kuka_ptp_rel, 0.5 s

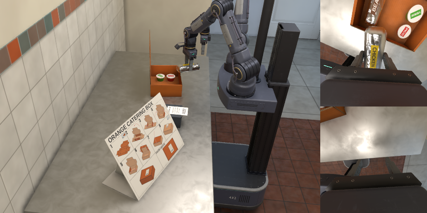R joints 19 3 -8 130 -27 41 -7, 279 -350 161, 0 0 -100, 0 -100 0, 70. L joints -51 47 -9 99 -10 49 76, 366 -83 163, 0 0 -100, 42 -91 -1, 56. Torso joints 556. Base. Camera 342 1732 1046, 9 -83 -55, -99 -12 2

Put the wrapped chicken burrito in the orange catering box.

R: PTP_REL {A1 0.02, A2 0.00, A3 -0.02, A4 0.00, A5 0.02, A6 -0.01, A7 -0.05}
L: GRIP(53.5)
SET_base({forward -2.2, left -112.0, turn_left 5.11})
